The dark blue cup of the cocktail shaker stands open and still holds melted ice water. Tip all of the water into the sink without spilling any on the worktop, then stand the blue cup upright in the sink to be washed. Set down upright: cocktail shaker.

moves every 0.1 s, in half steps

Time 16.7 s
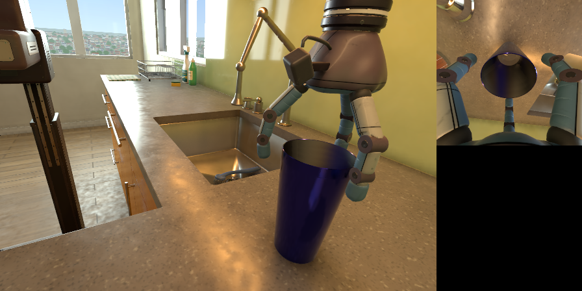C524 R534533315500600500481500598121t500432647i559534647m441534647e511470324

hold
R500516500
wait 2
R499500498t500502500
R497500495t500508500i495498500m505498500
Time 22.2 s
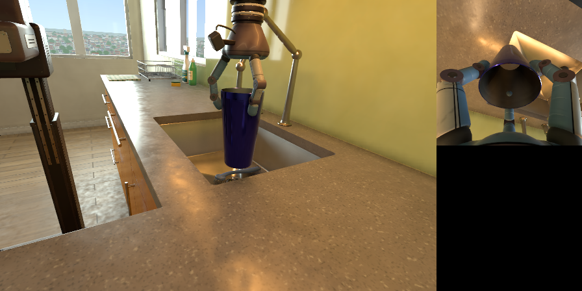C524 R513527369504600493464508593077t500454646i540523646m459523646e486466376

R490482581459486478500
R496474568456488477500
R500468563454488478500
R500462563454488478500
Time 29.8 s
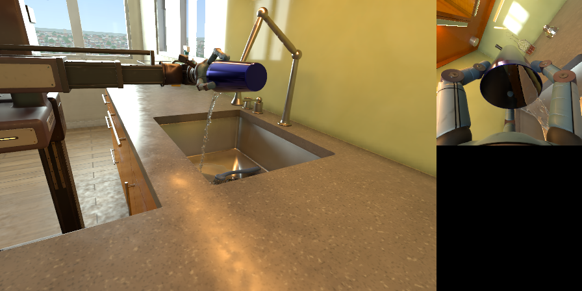C524 R505518412550488414503599488077t500456646i540525646m459526646e452525455

R498478504490500495500
R498484501
hold
R500494500
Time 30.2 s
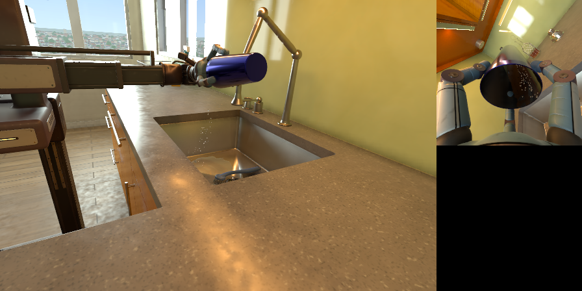C524 R505515412549483415505598483077t500456646i540525646m459526646e452525455

hold
hold
hold
hold
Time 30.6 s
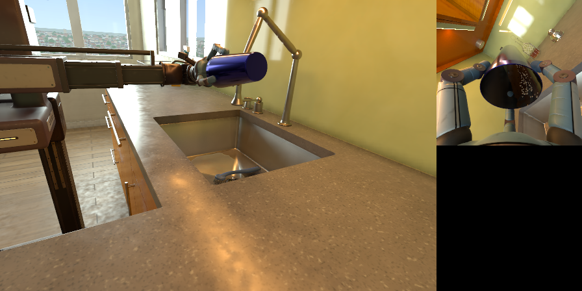C524 R505515412549483415505598483077t500456646i540525646m459526646e452525455

hold
hold
hold
hold
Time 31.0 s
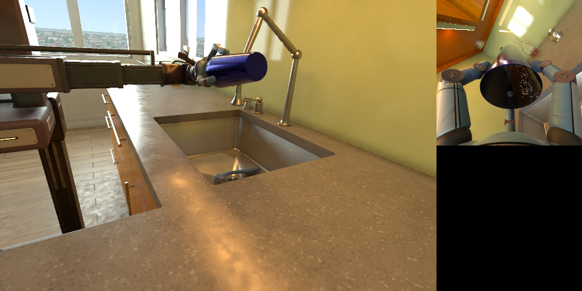C524 R505515412549483415505598483077t500456646i540525646m459526646e452525455

hold
hold
hold
hold
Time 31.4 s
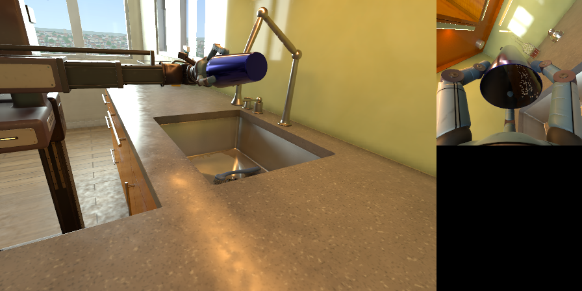C524 R505515412549483415505598483077t500456646i540525646m459526646e452525455

Rm535486489
hold
hold
R499504498503500501500
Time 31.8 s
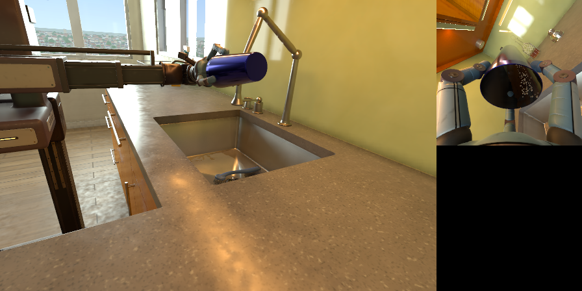C524 R505515412549483415505598483077t500456646i540525646m460526646e452525455

R501516497507500503500
R503536493515500510500
R505558490524500513500
R508576486533500520500
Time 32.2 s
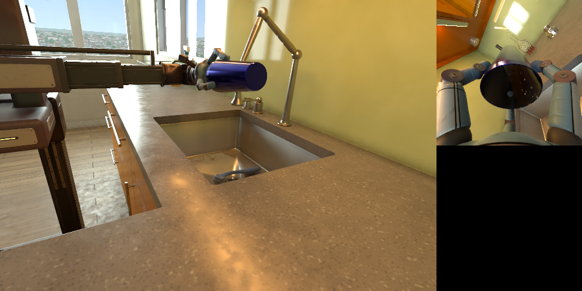C524 R505520412550491414501600490077t500456646i540525646m460526646e452525454

R509590483538500521500
R509598483542500524500
R509602483543500525500
R509602483544500527500
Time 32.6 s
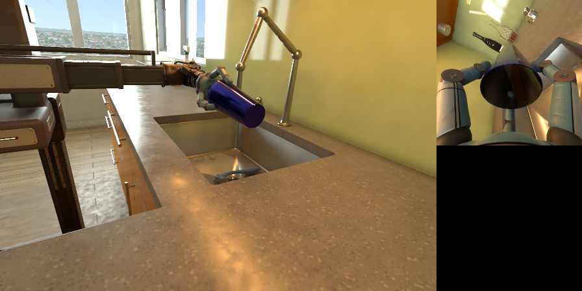C524 R507533409550512414491599509077t500456646i540525646m460526646e453525452

R510602485544500527500
R510598485546500526500
R508596486545500524500t500519495i465485489
R508592486545500524500
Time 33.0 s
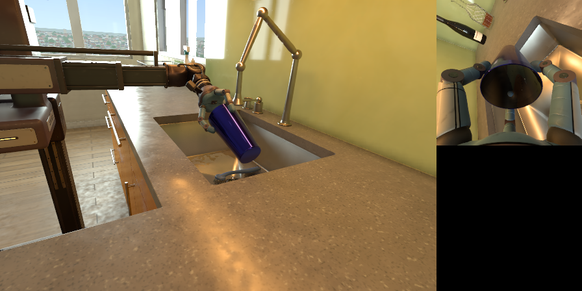C524 R508551407545543422475590535077t500456646i540525646m460526646e457525446

R507588489545500524500
R507584489544500527500
R508580490544500527500
R507576491544500527500
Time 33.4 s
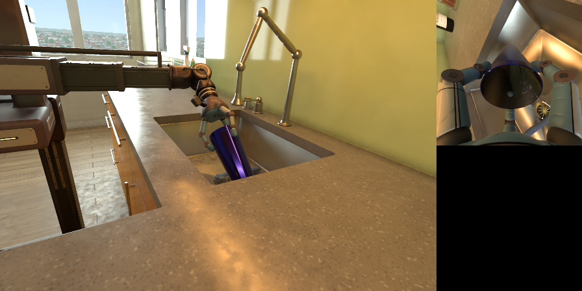C524 R509566405537566435464575555077t500457646i540526646m460526646e462525438

R507570491545500524500
R505564492545500524500
R503558493545500524500
R502552496545500524500
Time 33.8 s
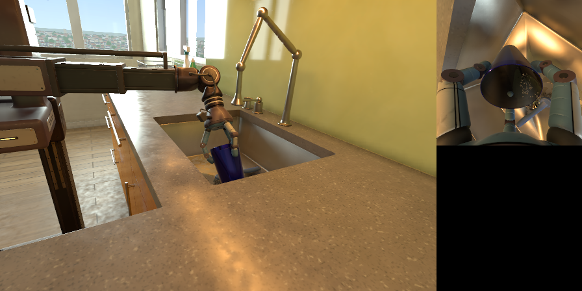C524 R510577405527584453455554571077t500457646i540526646m460526646e469525428

R502546496546500526500
R502538499544500527500
R502532499544500527500
R501524502543500525500
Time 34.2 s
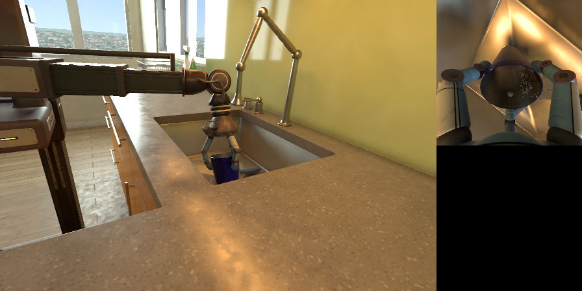C524 R510584405515595472449531580077t500457646i540526646m460526646e477525417

R499516503541500522500
R499510503535500519500
R498504504528500516500
R498500501518500510500
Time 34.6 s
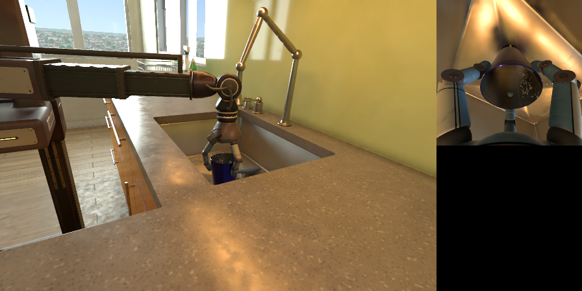C524 R510587406502600495447505585077t500457646i540526646m460526646e483525407

R498500501510500505500
hold
hold
hold
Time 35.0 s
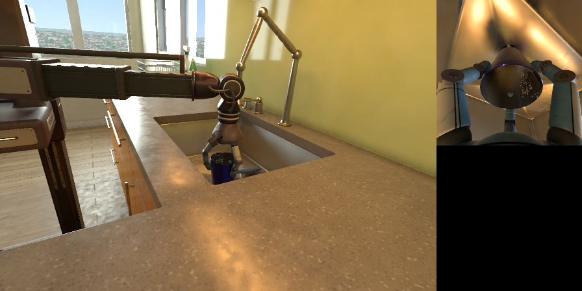C524 R509587406500600500447500585077t500457646i540526646m460526646e484525405

hold
hold
R500500500
R500502500
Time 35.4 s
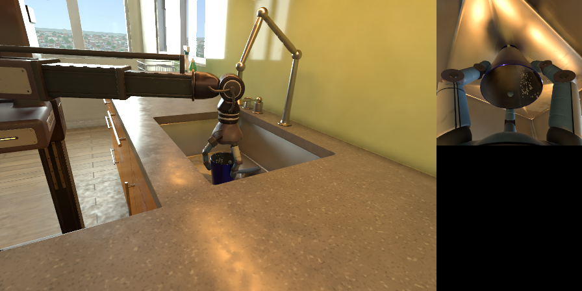C524 R509587406500600500447500585077t500457646i540526646m460526646e484525405

R500506500
R500508500
R500510500
R500510500
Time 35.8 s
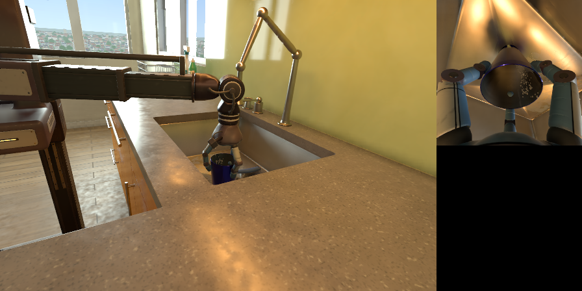C524 R509588406500600500447500585077t500457646i540526646m460526646e484526405

R500512500
R500512500
R500512500t500518496i465485489
R500510500
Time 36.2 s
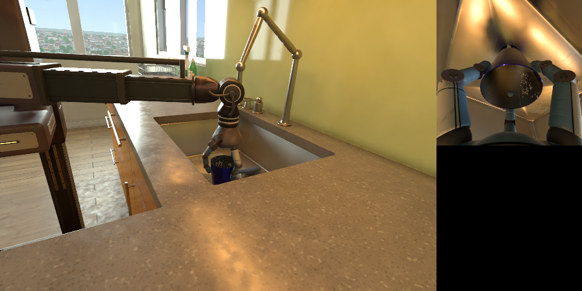C524 R509590406500600500447500585077t500457646i540526646m460526646e484528405

R500498500e500500500
hold
hold
hold
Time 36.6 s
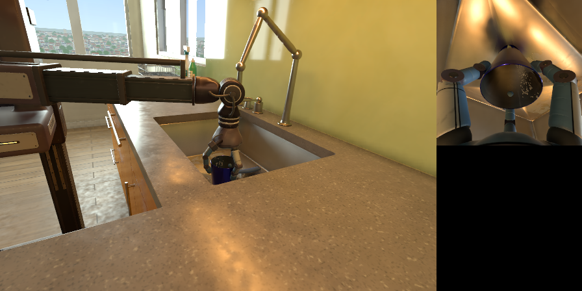C524 R510590406500600500447500585077t500456646i540526646m460526646e485528405

hold
Rt500517496i467484490m533485490
R500500500t500508498i483493497m517494497
Rt500499500i500500501m500500501
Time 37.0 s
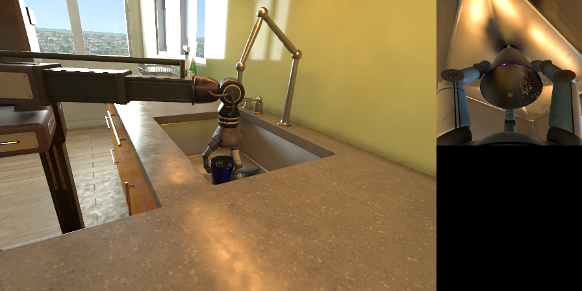C524 R509590406500600500447500585077t500456646i540525647m460526646e484528405

Ri500501500m499501500
Rt500499500i501501500m499501500
Rt500499500i501501500m499501500
Rt500497500i502502500m498501500
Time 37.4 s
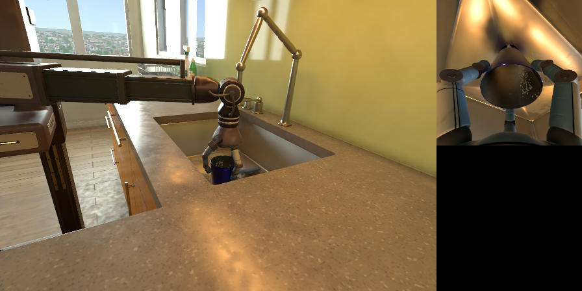C524 R509590406500600500447500585082t500454646i542527647m457527647e485528405

Rt500489500i508504500m492503500
Rt500481500i512505500m488505500
Rt500482500i511504500m489505500
Rt500491500m494502499
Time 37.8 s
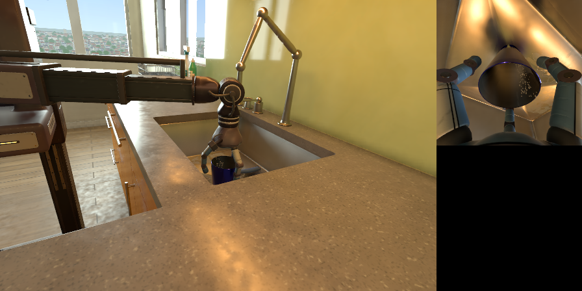C524 R509590406500600500447500585109t500436646i553531647m447532647e485528405

Rt500499500i503501499
hold
Rm499500500
Rt500501500
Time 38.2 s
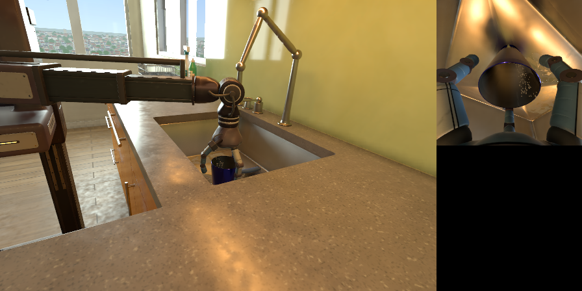C524 R509590406500600500447500585113t500435646i555532646m445532646e484528405

hold
hold
hold
R499492498e500492500
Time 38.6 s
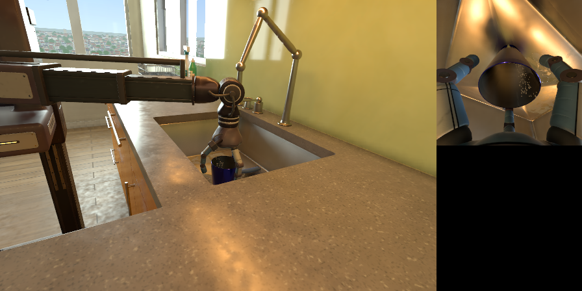C524 R509590406500600500447500585113t500436646i556532646m444532646e484528405

R499478498e500480500
R500460500e500462500
R500444500e500448500
R500428500e500442500
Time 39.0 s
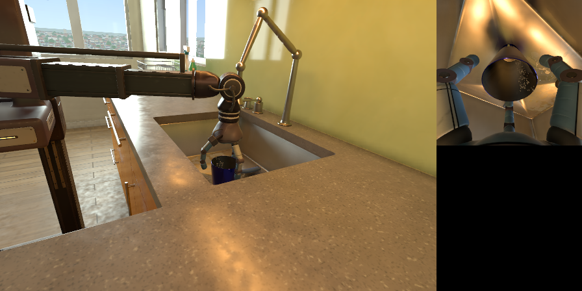C524 R509585406500600500447500585113t500436646i556532646m444532646e484523405

R500426500e500440500
R500426500e500438500
R500424500e500438500
R500424500e500438500
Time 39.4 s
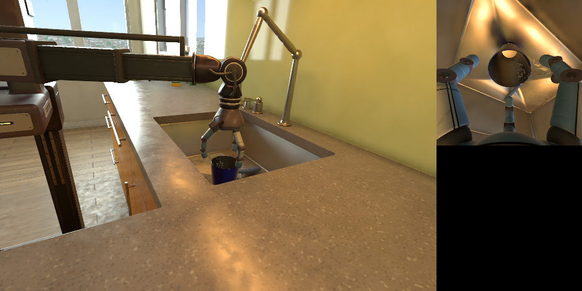C524 R509575406500600500447500585113t500436646i556532646m444532646e484513405

R500426500e500438500
R500426500e500438500
R500426500e500438500
R500430500e500438500
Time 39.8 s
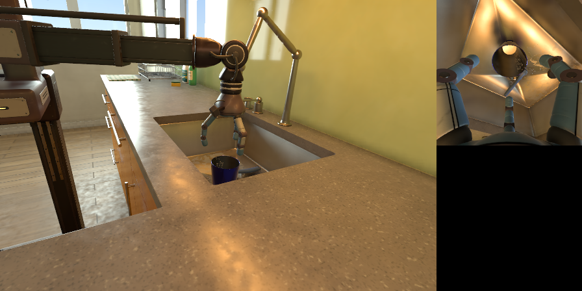C524 R509565406500600500447500585113t500436646i556532646m444532646e485503405

R500440500e500442500
R499458498e500458500
hold
hold
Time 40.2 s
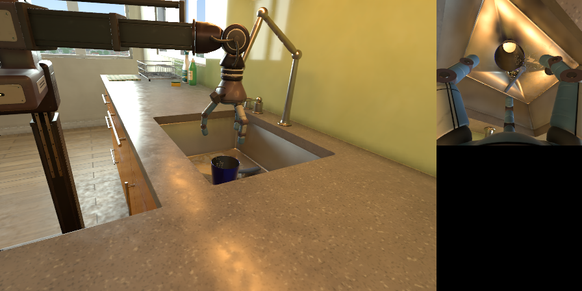C524 R509557406500600500447500585113t500436646i556533646m444532646e484496405

hold
R500500500
hold
hold
